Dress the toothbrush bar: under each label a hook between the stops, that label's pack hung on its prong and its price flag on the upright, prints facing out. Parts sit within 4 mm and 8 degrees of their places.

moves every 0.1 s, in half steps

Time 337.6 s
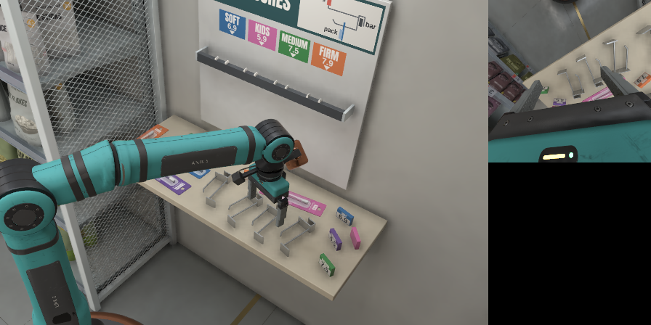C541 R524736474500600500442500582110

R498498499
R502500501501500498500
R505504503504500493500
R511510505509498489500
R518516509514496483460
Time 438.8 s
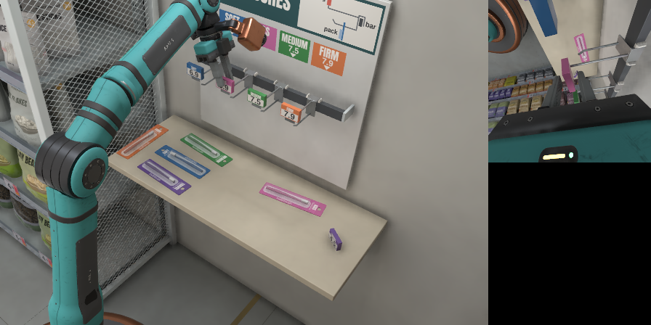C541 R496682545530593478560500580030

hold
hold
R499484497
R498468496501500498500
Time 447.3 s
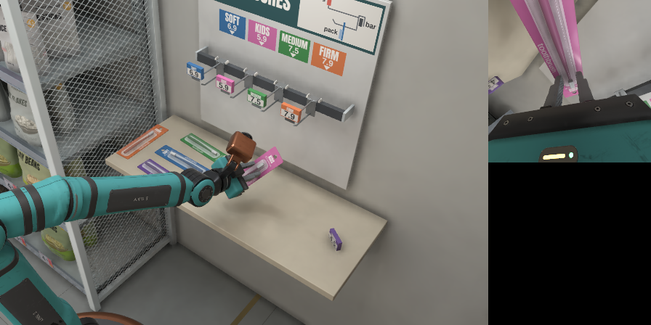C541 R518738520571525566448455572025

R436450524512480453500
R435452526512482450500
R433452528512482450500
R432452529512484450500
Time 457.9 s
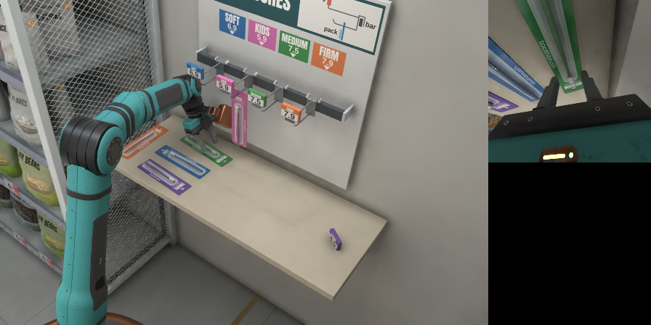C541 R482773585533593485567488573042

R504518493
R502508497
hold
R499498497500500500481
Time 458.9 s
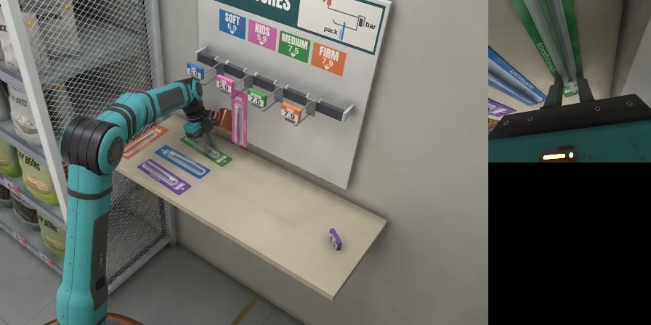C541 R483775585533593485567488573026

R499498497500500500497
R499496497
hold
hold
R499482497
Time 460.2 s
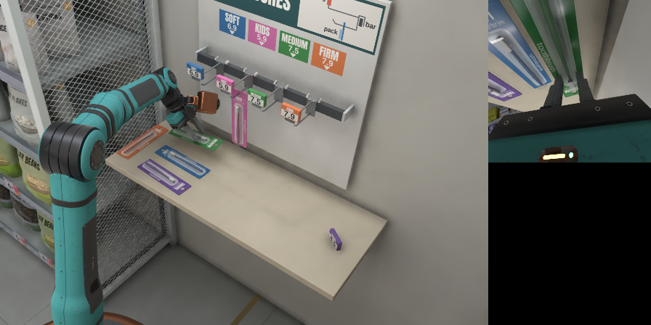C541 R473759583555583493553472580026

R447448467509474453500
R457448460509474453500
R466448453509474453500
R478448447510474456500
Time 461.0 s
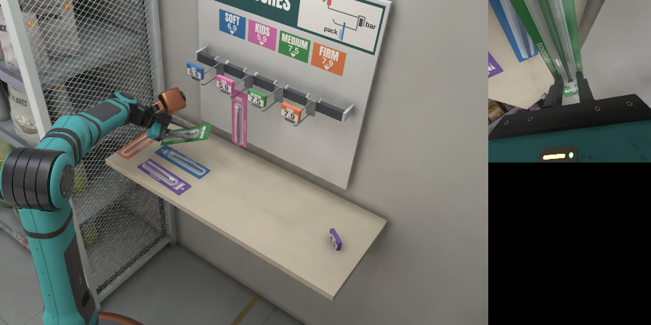C541 R466744568586548520510448585026

R519458431509474453500
R525462430507474454500
R529464431507474454500
R533466428505474453500
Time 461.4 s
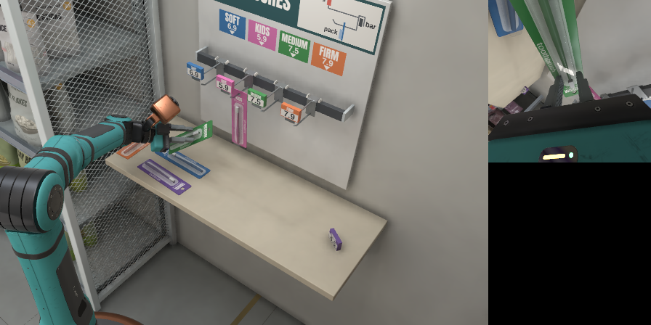C541 R470738558591525533485445582026

R536468428505474453500
R540468428505474453500
R545470429505474453500
R550468428502474453500
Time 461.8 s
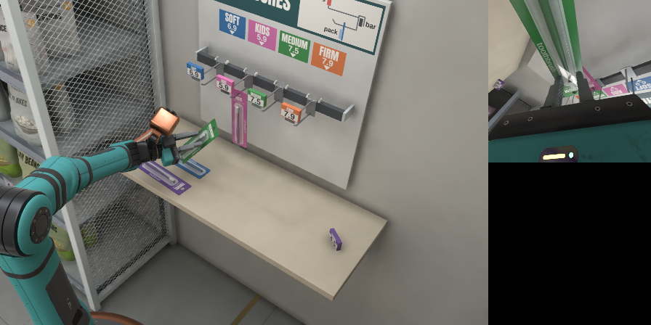C541 R477734547589501546461449577026

R554468430502474453500
R559466429499474454500
R563466431498474453500
R565464431495474453500
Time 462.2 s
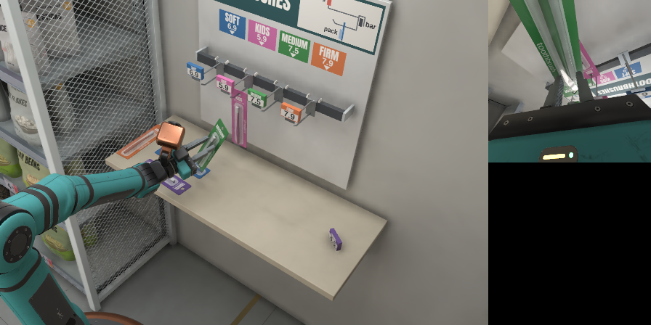C541 R487729537579480558440461570026

R566462433494474455500
R566460436493474457500
R567460439492474458500
R571458444489474459500
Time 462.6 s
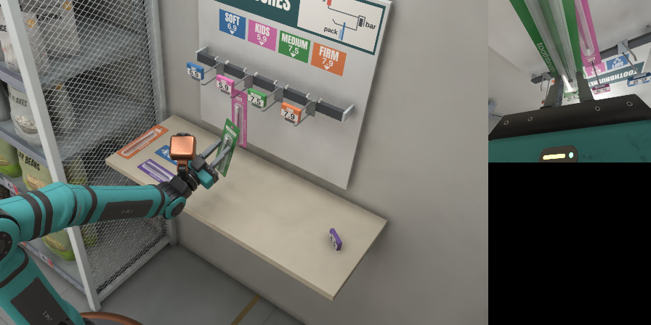C541 R498723528564466568424479561026

R576456450487474462500
R582456471486476467500
R588458494487480472500
R579466519492484480500
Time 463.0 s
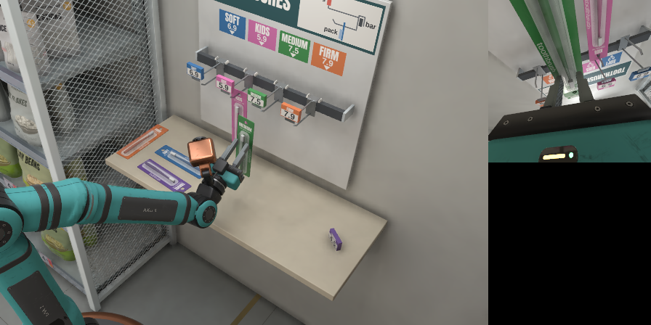C541 R511717524549461578414497552026

R567476537
R546484540
R527490535501500498500
R516494523
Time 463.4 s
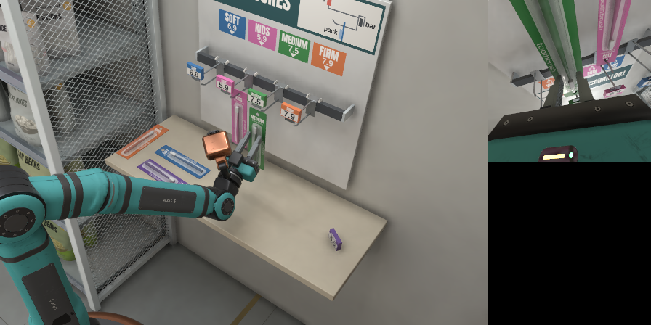C541 R518715530545460580413500549026

hold
hold
hold
hold
R496498499500504500500
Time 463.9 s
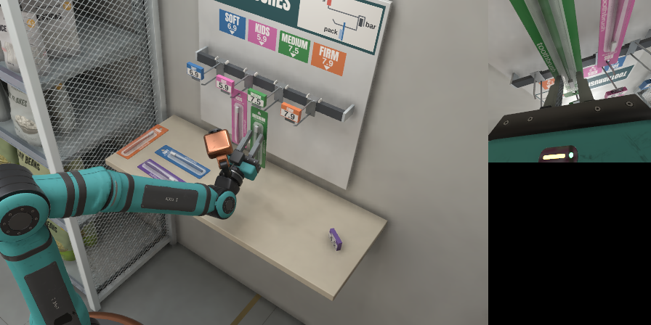C541 R519714531545460580413500550026

R494500501497508501500
R495500504497510501500
R500500507
R506500513499506502500
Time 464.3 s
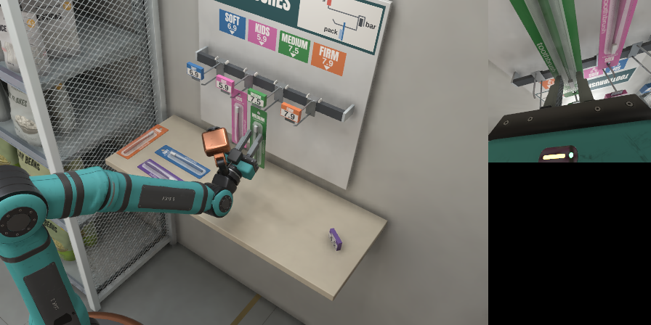C541 R519715531549461578415501553025

R512500518
R516504523
R519510525
R522510529
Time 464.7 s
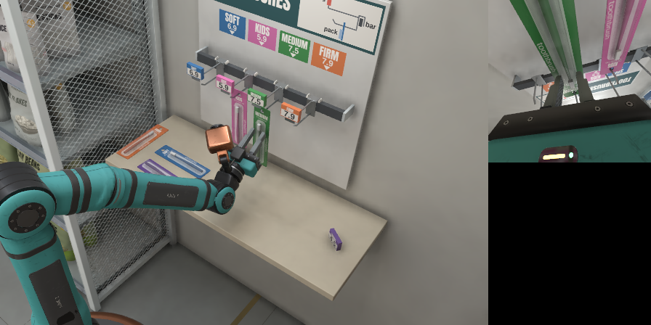C541 R521716535550461577416500554025

R522508532
R524504533
R523500530
R518502524
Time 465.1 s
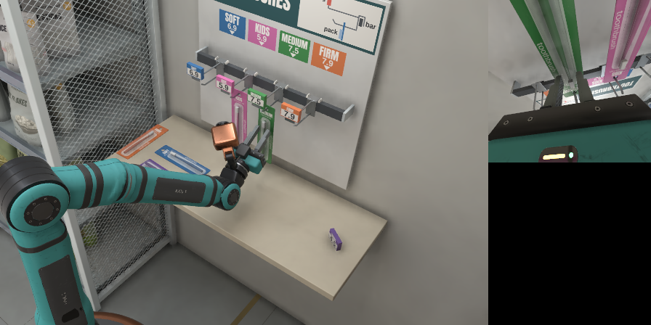C541 R525717540550461577416500554025

R513504516
R506502509
hold
hold
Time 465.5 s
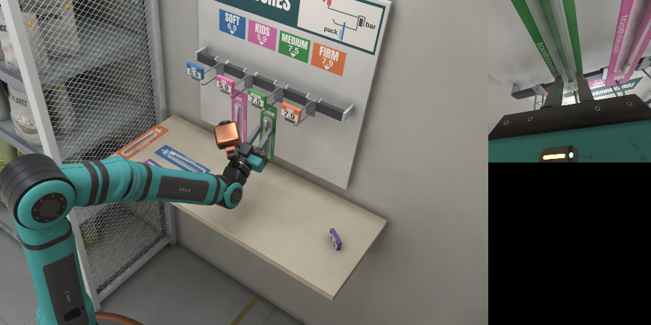C541 R526717542550461577416500554025

hold
R500500500498500499517
hold
hold
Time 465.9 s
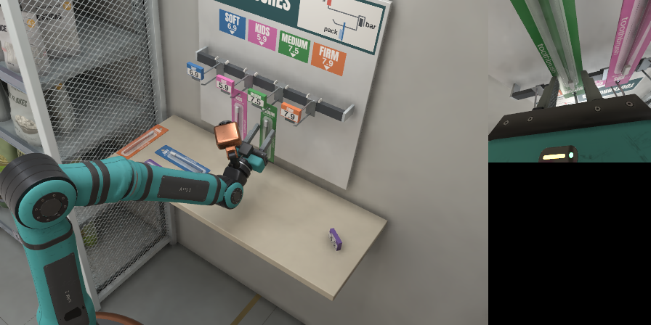C541 R526718542550461577416501554042

R498498499
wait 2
R500498500502504501500
R502498501502508501500
R502498504501512503500
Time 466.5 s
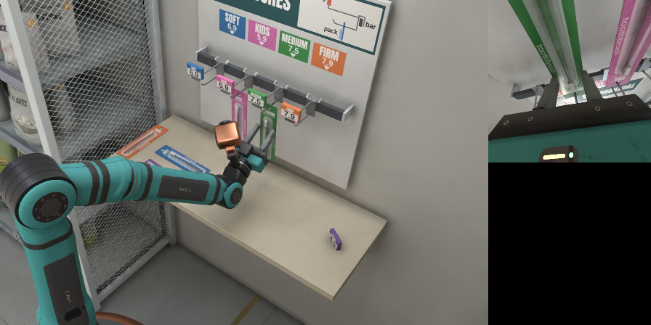C541 R527718542551461577417500556042

R502498504500514500500
R502496504500514500500
R502496501500510500500
hold
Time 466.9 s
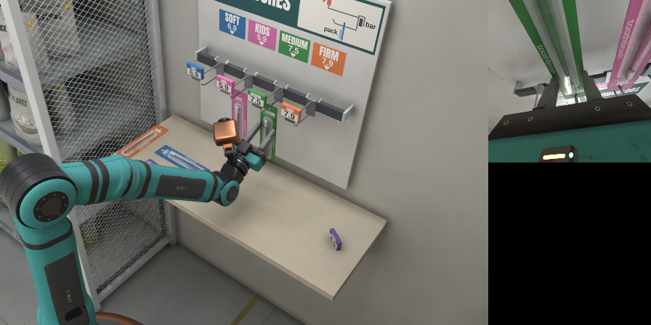C541 R527718543556461573421500561042

hold
hold
hold
R490496486
R481496475
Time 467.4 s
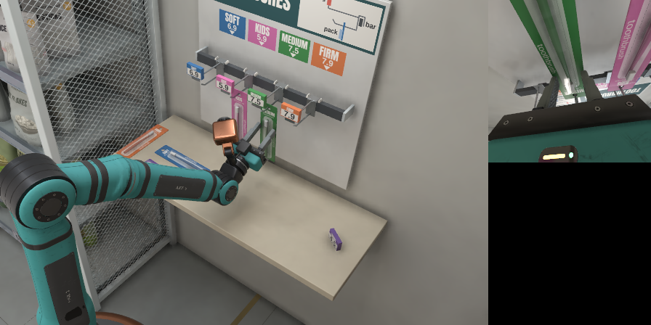C541 R527718542557461572421500562042

R465496455503500499500
R451496443503502499500
R434506437504506505500
R423516439504512512500
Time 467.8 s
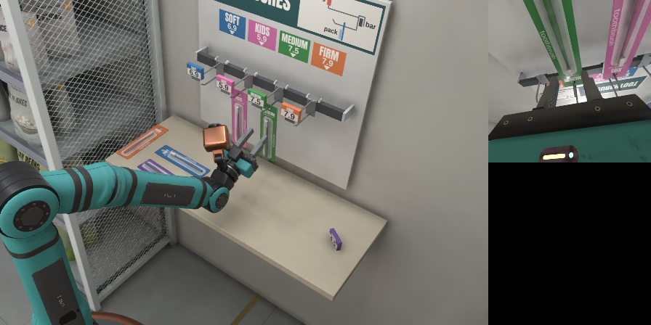C541 R520718534558461571422499563042

R413532457507518522500
R413544478506524531500
R420552502507528536500
R427556519506530542500
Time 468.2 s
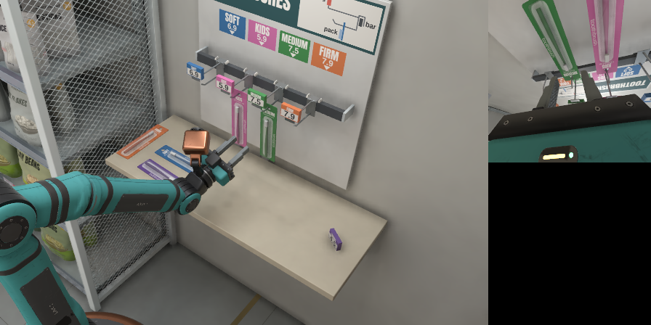C541 R507724531572468562432485572042

R435556529504530544500
R440556537503530545500
R442554541503528545500
R442550543503528545500
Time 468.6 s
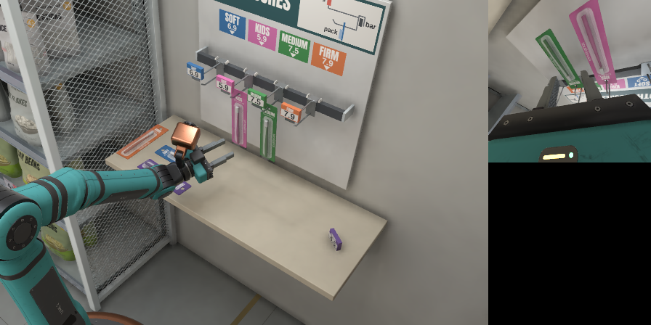C541 R498733536586486549449470581042

R444548544502528544500
R444546544501528546500
R445542547499528545500
R443540549498528547500
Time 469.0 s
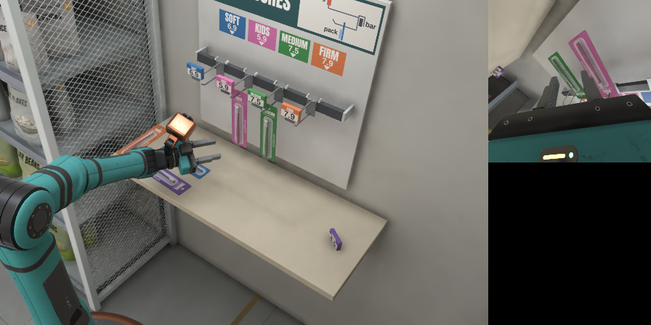C541 R490740543593507535470460587042

R443538549498526547500
R443536549498526547500
R443534546498526547500
R443532546496526545500
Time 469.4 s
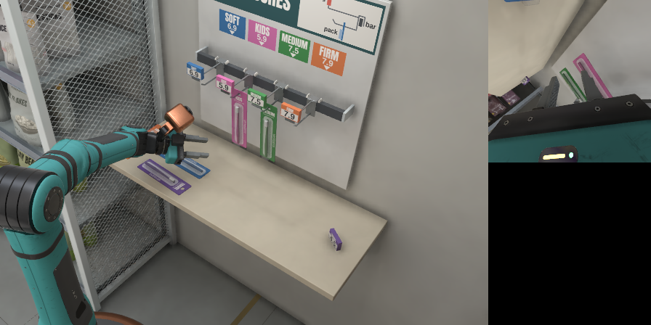C541 R481746551593530522493457590042

R440530547495526547500
R440528547495526547500
R440526547495526547500
R441526545495524547500
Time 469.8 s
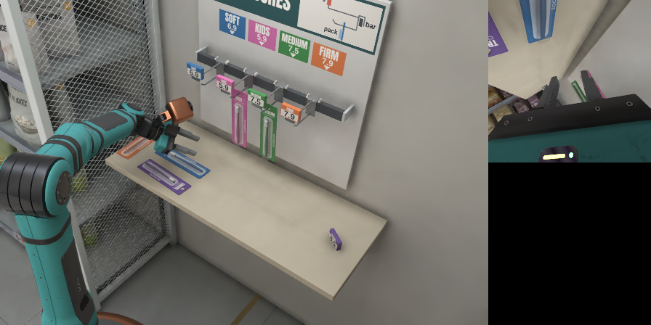C541 R472750558585552508515461591042

R441524545495524547500
R444520544495524547500
R446516546495524547500
R448514545494524549500
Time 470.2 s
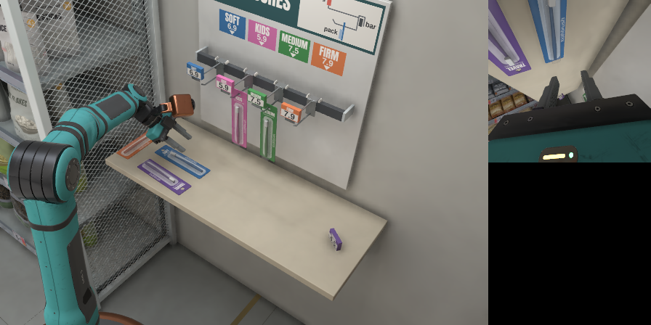C541 R463754565570571496536470588042

R451512544494522549500
R452512543494522549500
R455514542495520547500
R458516542495520547500
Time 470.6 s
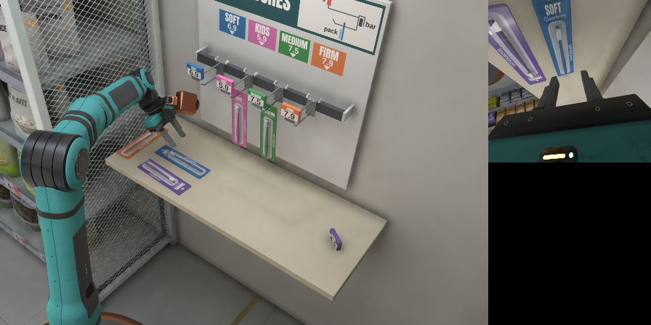C541 R456756572549586486552484584042

R463522538495520544500
R469528532495518540500
R481540521496514531500
R492546509498510521500
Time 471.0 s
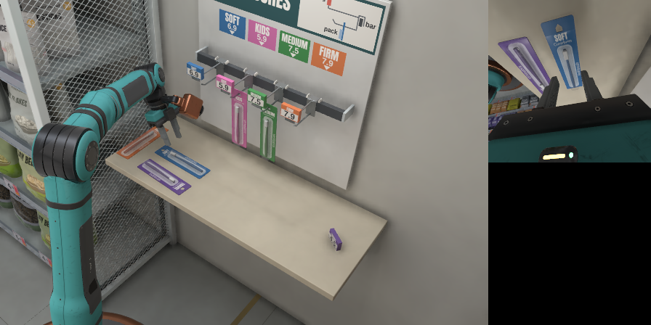C541 R452761577529594480561498579042

R499544502
R502534497
R503520495
hold
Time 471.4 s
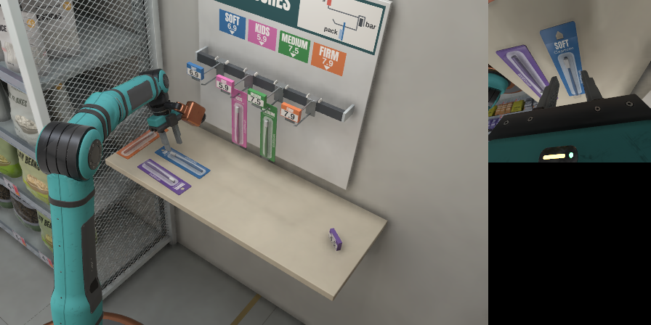C541 R452767577526594480562500578042

R501502496
hold
R499498497
hold
R501500498
R502510497500498500500
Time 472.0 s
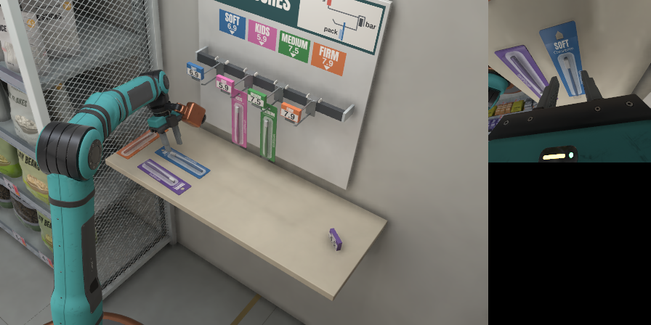C541 R452767577526594480562500578042

R504522493
R506534492
R507542490
R507538490
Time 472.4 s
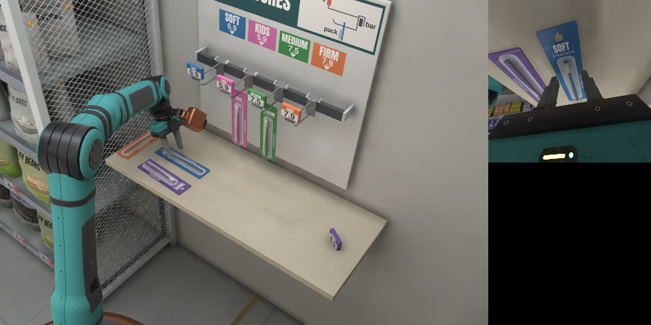C541 R453773576526594480562500579042

R506530492
R504518493
hold
hold
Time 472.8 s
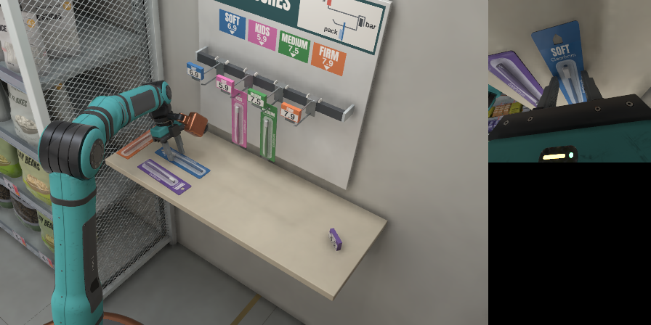C541 R454776575526594480562500579042

R498498499500498500481
hold
hold
hold
R499496497502500501497
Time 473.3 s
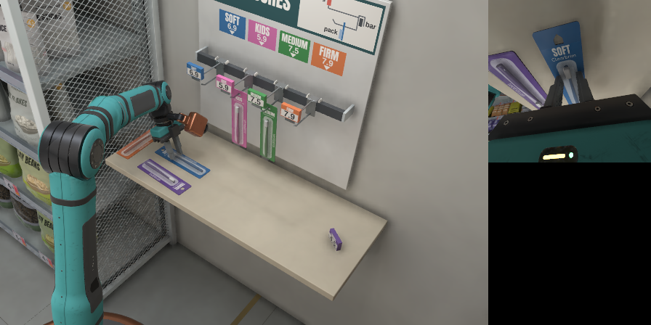C541 R454776576526594480561500579025

hold
hold
hold
R501482498
R501466498501502498500
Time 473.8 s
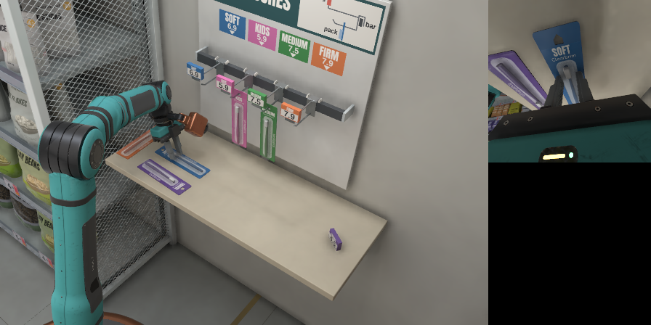C541 R454776576526595480561500579025

R502442497503502495500
R503428495508506491500
R504424491519512486500
R505428489530518484500
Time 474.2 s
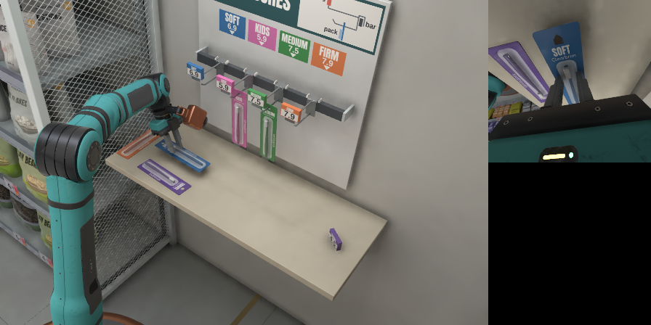C541 R454767575528594483563495578025

R506436487539522485500
R504446486543524486500
R504452486547526488500
R503454485547528488500
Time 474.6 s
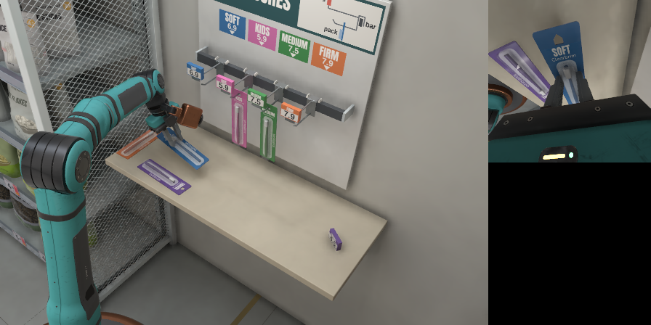C541 R455758574534594499571475566025

R503454485547528491500
R503456485547526491500
R504456483548526493500
R504456483549526494500
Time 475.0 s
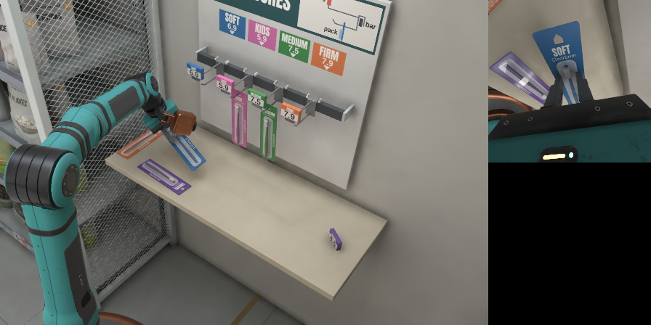C541 R456752572540590517577457547025

R505456482549526494500
R505456482549526494500
R506456480550526497500
R506456480549524499500
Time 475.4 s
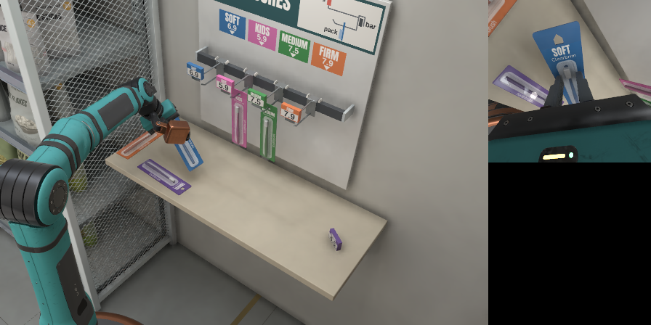C541 R456746569545583533581446523025

R507456478550524500500
R507456476550524500500
R507456476549522502500
R506456473551522503500
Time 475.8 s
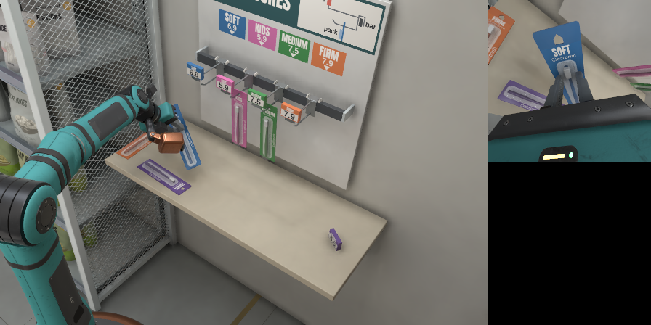C541 R458740566550572548583444497025

R506456473550520504500
R506458473550520507500
R506458470551520510500
R507458471551518510500
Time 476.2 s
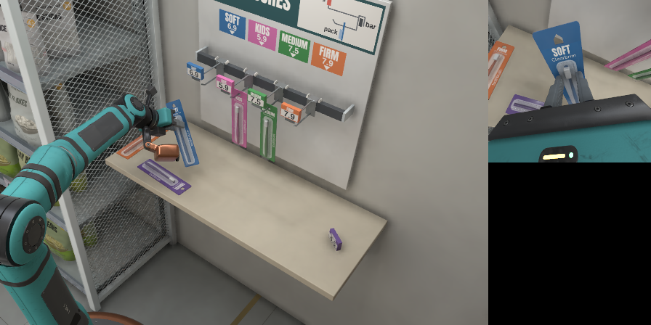C541 R459733563554560560583451474025

R508458467552518513500
R509456468552516513500
R512454467550516514500
R515452469549514516500
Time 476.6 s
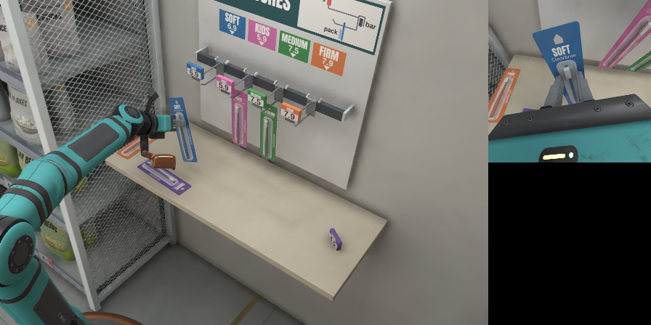C541 R461727558556546569583467455025

R520450473550514519500
R528448480549514520500
R542448499544512520500
R552450520538510518500
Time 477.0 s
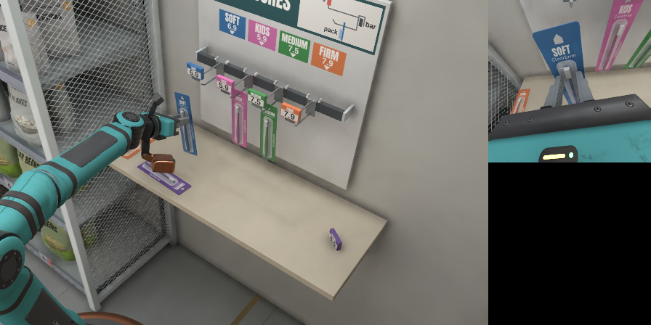C541 R465720555557534575582489443025

R557460538528506512500
R553472547
R541482544
R527490535
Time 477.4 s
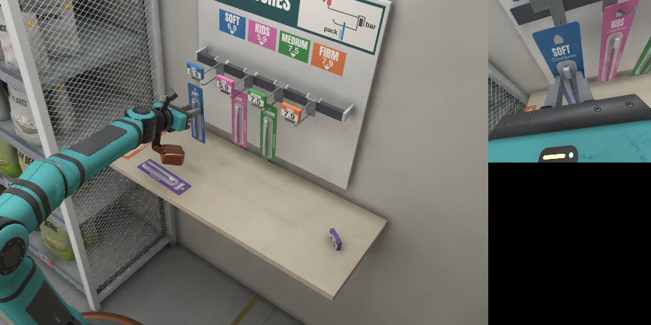C541 R473715562557528577581500441025

R516492520500500500500
hold
R502496501
hold
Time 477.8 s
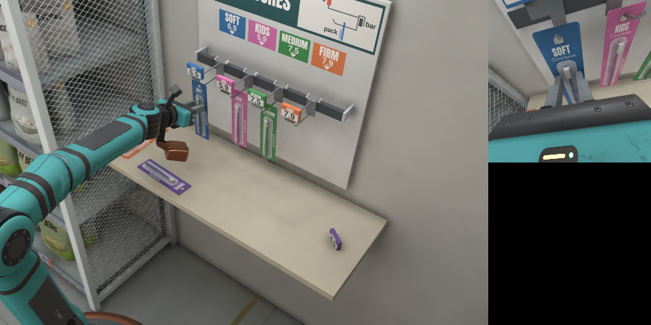C541 R475714564557528577581500441025

hold
R506498506501498498500
R510498514
R517502521
R519508525
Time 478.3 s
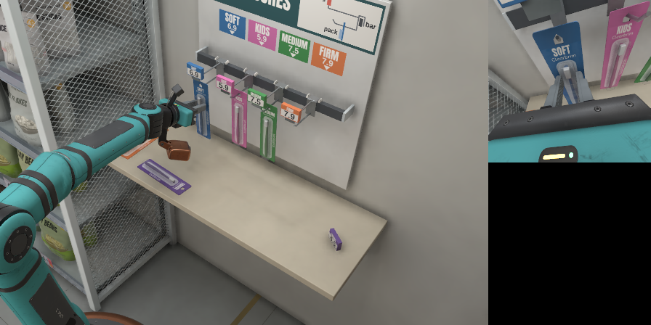C541 R476715566557527578581500441025

R522508529
R524508533
R526504534
R525502531
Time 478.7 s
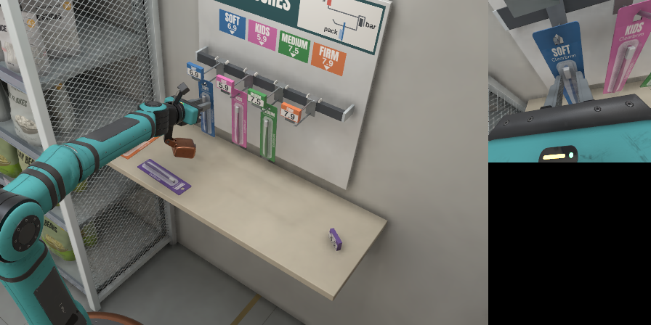C541 R480716571556527578581500441025

R521504526
R516504520
R509502511
hold
